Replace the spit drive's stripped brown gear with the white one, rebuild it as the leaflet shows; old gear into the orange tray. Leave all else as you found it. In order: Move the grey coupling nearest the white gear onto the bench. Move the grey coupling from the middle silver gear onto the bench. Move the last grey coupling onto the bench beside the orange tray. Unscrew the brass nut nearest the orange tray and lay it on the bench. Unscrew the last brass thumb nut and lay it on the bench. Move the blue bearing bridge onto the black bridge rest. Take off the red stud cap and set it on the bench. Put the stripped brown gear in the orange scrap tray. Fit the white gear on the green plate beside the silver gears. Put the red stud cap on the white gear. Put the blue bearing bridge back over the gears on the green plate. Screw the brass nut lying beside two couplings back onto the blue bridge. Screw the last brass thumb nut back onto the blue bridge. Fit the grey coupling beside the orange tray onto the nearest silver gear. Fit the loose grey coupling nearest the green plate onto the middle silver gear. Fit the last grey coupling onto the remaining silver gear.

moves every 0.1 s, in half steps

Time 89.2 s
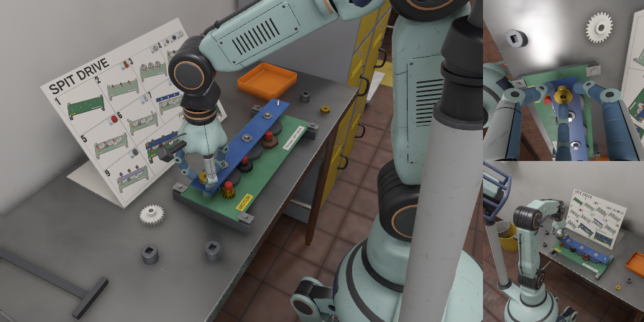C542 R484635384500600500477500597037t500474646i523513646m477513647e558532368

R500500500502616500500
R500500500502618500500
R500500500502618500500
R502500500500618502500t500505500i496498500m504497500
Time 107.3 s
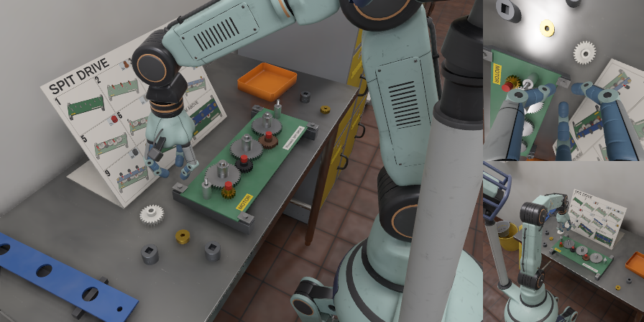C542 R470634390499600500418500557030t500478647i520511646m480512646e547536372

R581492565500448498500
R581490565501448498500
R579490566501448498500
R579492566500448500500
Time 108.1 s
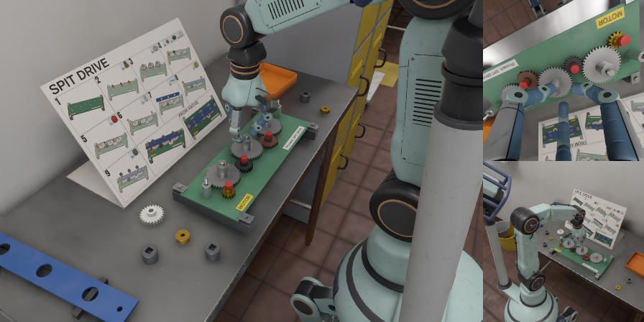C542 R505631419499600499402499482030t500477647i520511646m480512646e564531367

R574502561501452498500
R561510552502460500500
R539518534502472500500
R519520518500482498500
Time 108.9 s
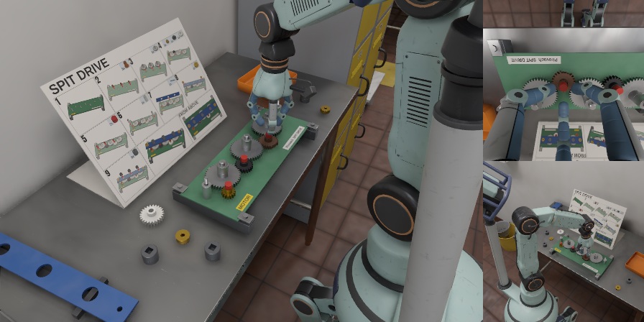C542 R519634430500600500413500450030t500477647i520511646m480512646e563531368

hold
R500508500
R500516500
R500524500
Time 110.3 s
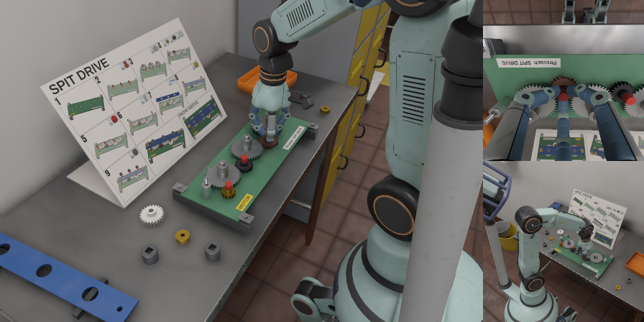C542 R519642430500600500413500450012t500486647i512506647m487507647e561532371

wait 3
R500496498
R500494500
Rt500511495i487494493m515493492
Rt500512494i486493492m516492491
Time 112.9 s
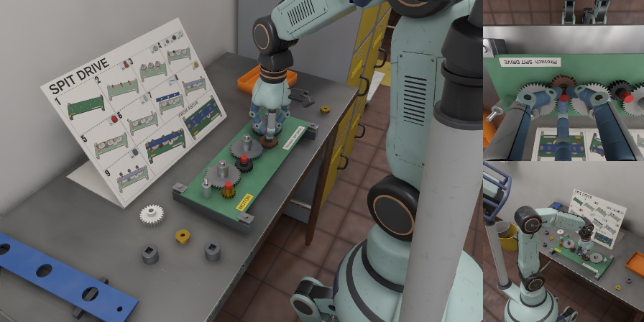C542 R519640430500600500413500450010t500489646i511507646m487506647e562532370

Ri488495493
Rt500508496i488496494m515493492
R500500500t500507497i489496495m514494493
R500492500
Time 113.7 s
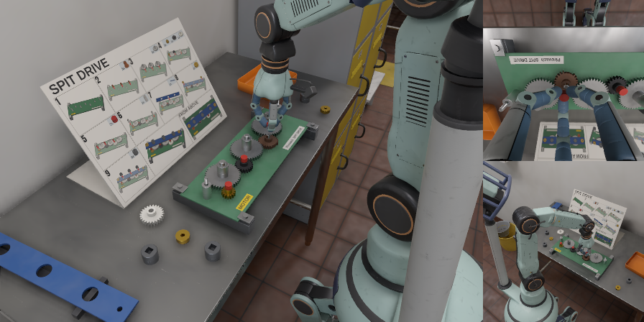C542 R520634432500600501413500450011t500488646i511507646m487507647e563531368

R541474569t500506497m514494492
R548490585
R549504589t500508496i487495493m516493491
R552516591t500509495i486494492m517492490
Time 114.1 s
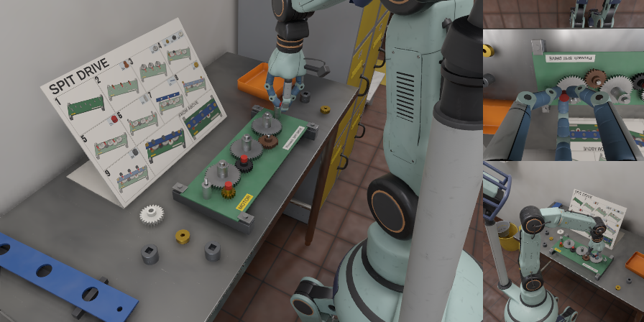C542 R530631449500600500413500450011t500488646i511507646m487507647e560533376

R551522589t499510495i485494492
R551530587
R548540585
R542554574t499509496i485495492
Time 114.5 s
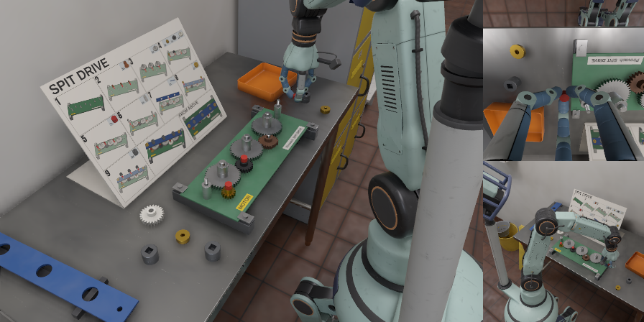C542 R541637468500600500413500450010t500489646i511507646m487507647e558538392

R535566562
R524566540
R510558518
R503544503
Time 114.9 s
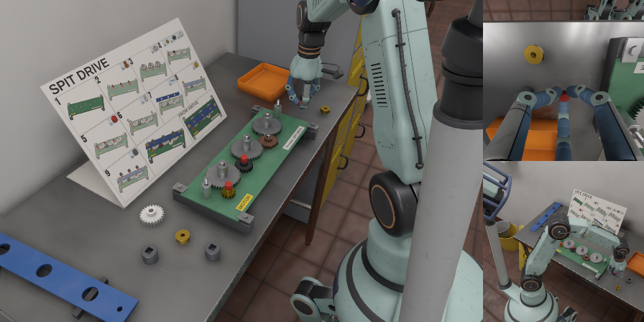C542 R547650478500600500413500450010t500489646i511507646m487507647e557544404

R500532500500500500500t499507497i487496494m515493492
R500524500t499505497i489497495m513494493
R500520500t499505497
Rt499506497m514494493
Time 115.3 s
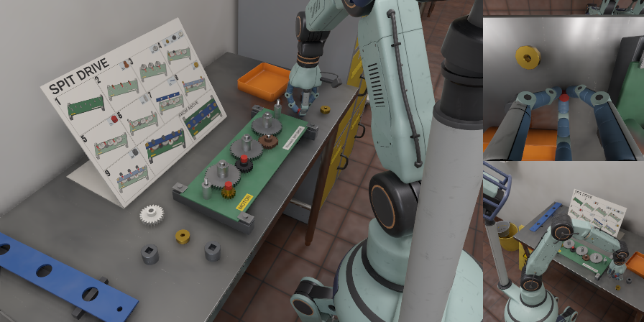C542 R547656478500600500413500450011t500488646i512507646m487507647e557546406

Rm513494494
Rt499507497i487496494m514493493
Rt499509496i486495493m516493492
R500504500500500500500t499510496i485495492m517492491
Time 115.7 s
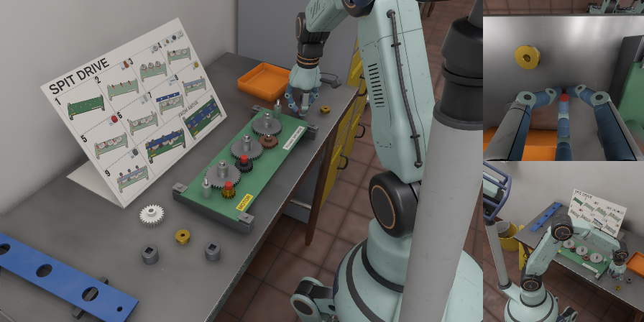C542 R547656478500600500413500450011t500488646i512507647m488507647e557546406

Rt499509496
Rt499507497i488496494m513494494
R500502498t500502499i496498498m504498498
R500498498t500499500i501500500m499500500
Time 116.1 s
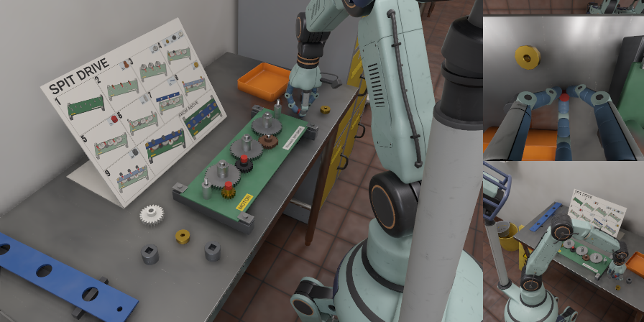C542 R547656478500600501413500450012t500488647i513507647m487508647e557545406

Rt500496500i503502500m497502500
Rt500495500i504503500m496502500
Rt500486499i511507499m489506499
R500498500t500489500i508505500m492505500
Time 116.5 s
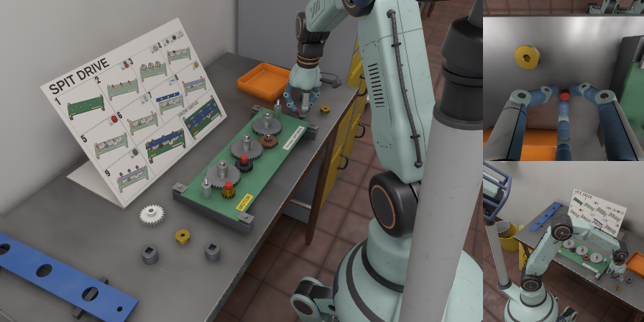C542 R547656478500600500413500450029t500478646i519511646m480511646e557545406

R500486500m495503500
R500470500
R497444495
R490422484t500494500i505503500m495503500
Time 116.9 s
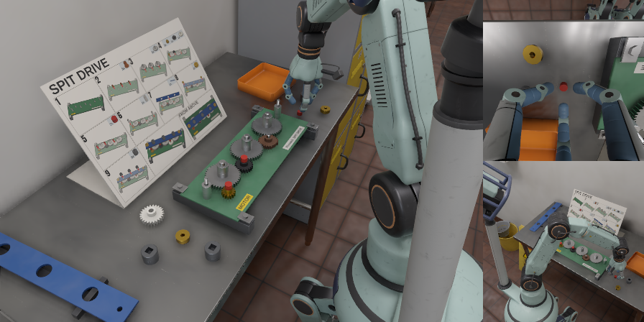C542 R546647477500600500413500450036t500474647i522513647m477513647e557543403

R479416464t500487500i511506500m489506500
R466424442
R456442424
R449462413
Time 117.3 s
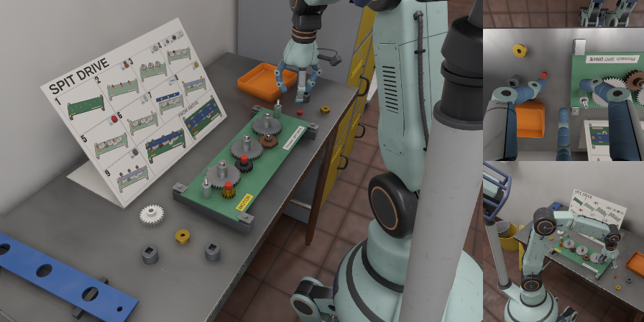C542 R538632463500600501413500450060t500461647i533519647m467519647e558536388

R445478406
R445490404
R443502406
R444512408
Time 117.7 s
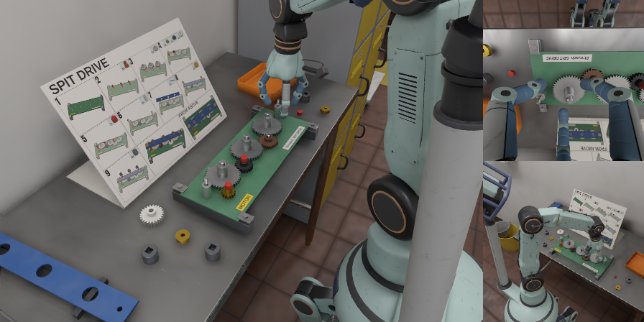C542 R526631442500600501413501450061t500461647i533519647m467519647e561532373

R452528419
R462542433
R476542460498500500500
R490534482
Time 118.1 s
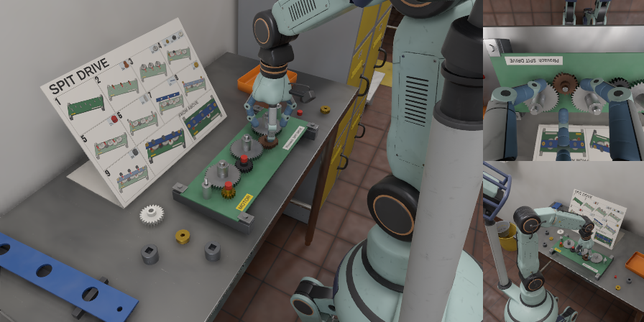C542 R519638431500600501413501450061t500461647i533519647m467519647e562531369

R499520494
R500506500
hold
hold
hold
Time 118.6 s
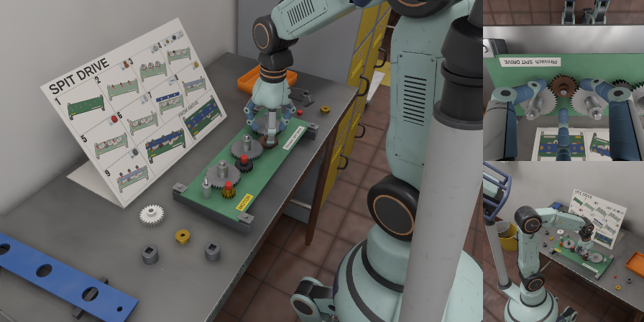C542 R519640430500600500413500450061t500461647i533519647m467519647e562532370

R500508500
R500516500
R500524500
R500530500t500505500i496498500m505497500
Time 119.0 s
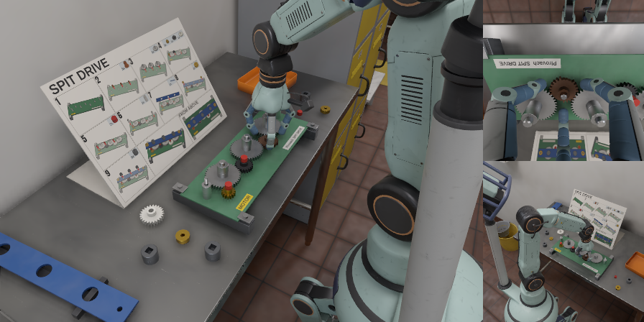C542 R519644430500600500413500450061t500461647i533519647m467519647e560532372

R500526500
R500518500t500505500i496498500
R500510500t500505500i496497500m505497500
Rt500505500i496497500m505497500
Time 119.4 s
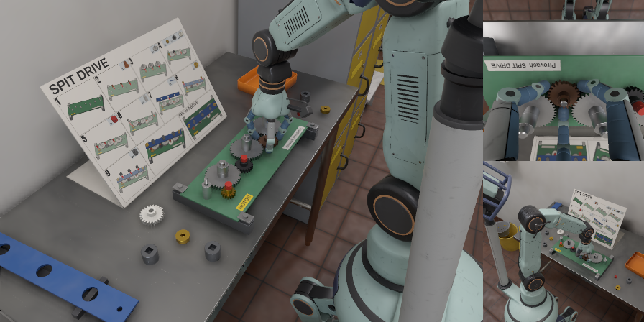C542 R519647430500600500413500450049t500468647i528516647m472516647e559533373

Rt500505500i496498500
Rt500505500i496498500m504498500
Rt500501500i499500500m501500500
Rt500506498i492495497m508495497
Rt500512495i484491493m516491493
Rt500517493i479488490m521488490
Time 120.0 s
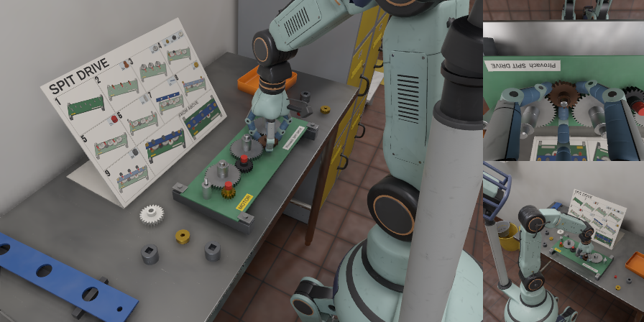C542 R519647430500600500413500450041t500472646i525515646m475514646e559533373

hold
hold
R501488498
R500472498
R500452500
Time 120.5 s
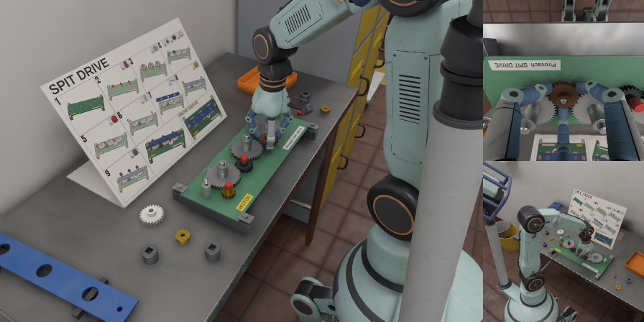C542 R519645430500600500413500450040t500473646i525514646m475514646e560532372

R501438504500504500500
R501436522500510500500
R501442549500516500500
R503460577500522500500
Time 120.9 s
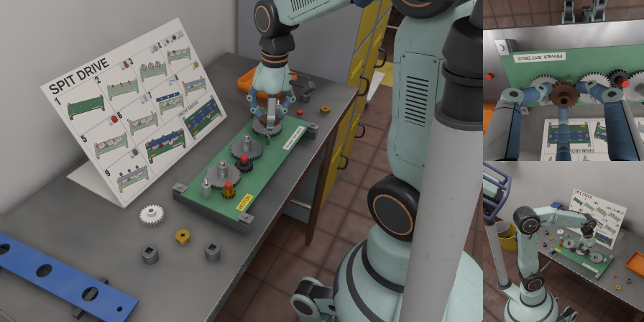C542 R520631435500600500410500456040t500473646i525514646m475514646e562531369

R505480600500526500500
R505498610500526498500
R505508612500526498500
R507514609502526500500
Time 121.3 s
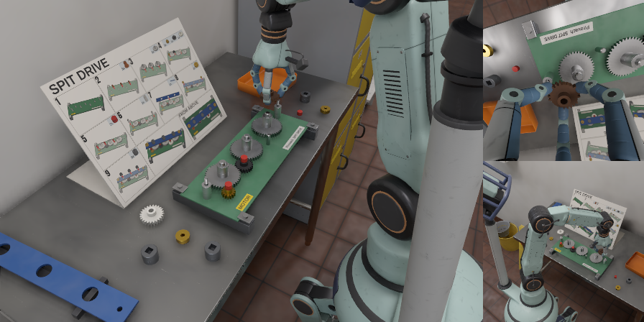C542 R521629458500600499403500474040t500473646i525514646m475514646e555536385

R507514609502526501500
R507514609502526500500
R505514612502526500500
R505514610502526500500
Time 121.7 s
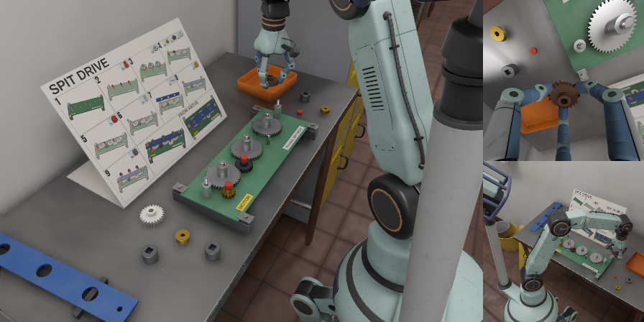C542 R522632482500600499400500494040t500473646i525514646m475514646e551546404

R506514607502526500500
R505518610502526501500
R505522610502526501500
R504530598502524500500
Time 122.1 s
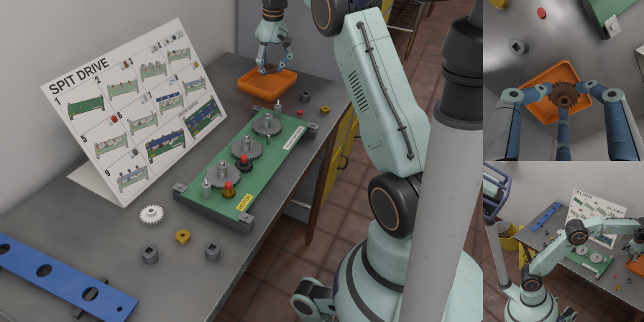C542 R523635506500600499401500514040t500473646i525514646m475514646e549563424

R504540579504522499500
R501538549504516499500m521490491
R501532520502508501500
R499516504502504501500
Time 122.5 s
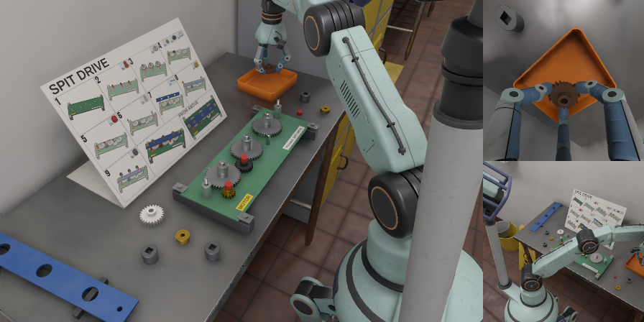C542 R524643517500600500403500525040t500473646i525514646m476514646e549577435

hold
R498500500
hold
hold
hold
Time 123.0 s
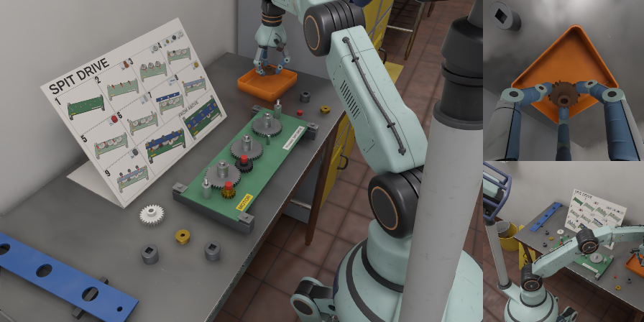C542 R524644518500600501404500526040t500473646i525514646m476514646e549577434

R497512497
R495524495
R495536497
R500542498
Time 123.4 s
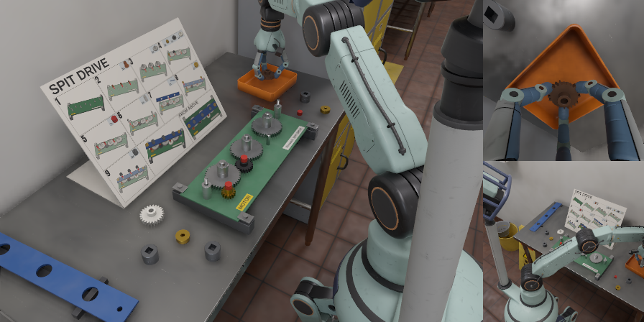C542 R523648517500600500403500526040t500473646i525514646m476514646e549577434

R500538500
R500530500t500512496i484492494m515492494
R500516500t500504499i495497499m505497499
Rt500499500i501500500m499500500
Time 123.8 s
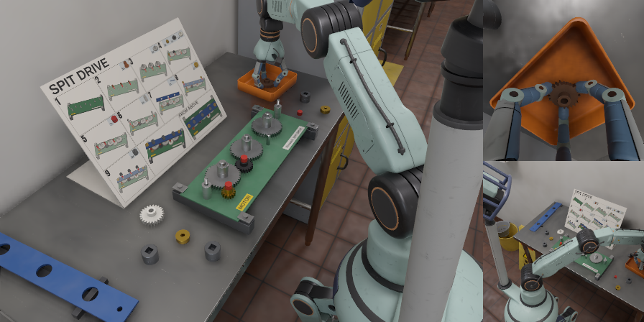C542 R523655517500600501403500526041t500472646i526514646m475514646e548578435

Rt500497500i503501500m498502500
Rt500495500i504502500m496503500
Rt500490500i508505500m491505500
Ri509506500m490505500
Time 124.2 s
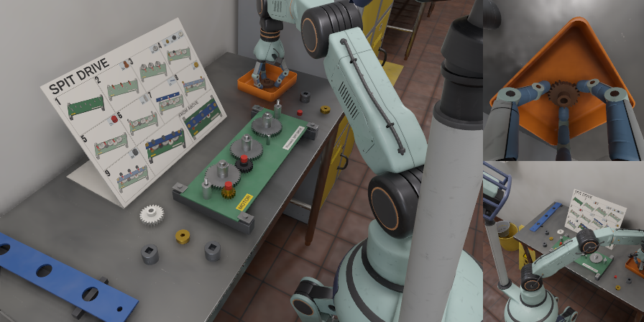C542 R523655517500600501403500526052t500466647i530516646m471517646e548578435

Rt500495500i509506500m491505500
Rm494503500
Ri504503500
Rm499500500
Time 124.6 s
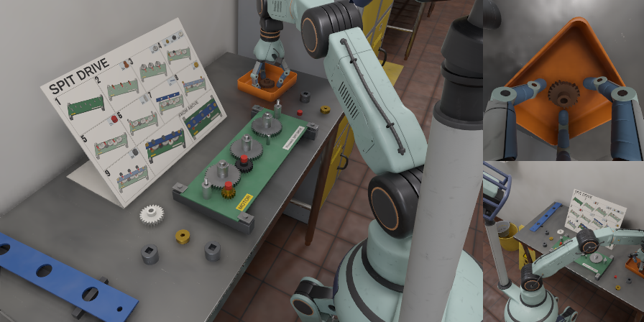C542 R523655517500600501403500526068t500461647i538522646m463521646e548578435

Ri500501500
Ri499500501m501499501
Ri498499501m502499501
Ri497498501
R500500500i497498500m503499500
R500488500i497498500m503499500
R500474498500498500500i497498500m503499500
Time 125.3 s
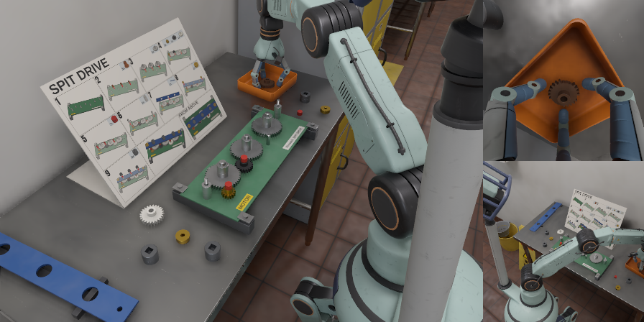C542 R523653517500600501403500526064t500461647i535521647m465520647e548578435

R492454483500494500500m501499500
R481442463498490500500
R469448437500488500500
R458466417500486498500
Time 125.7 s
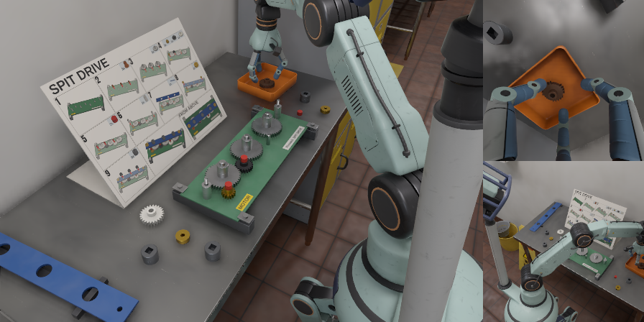C542 R518642507500600501402500519062t500461647i534520647m466520647e547568427

R451480405498486499500
R448492401498486500500
R451498403500484500500
R453498404500484500500
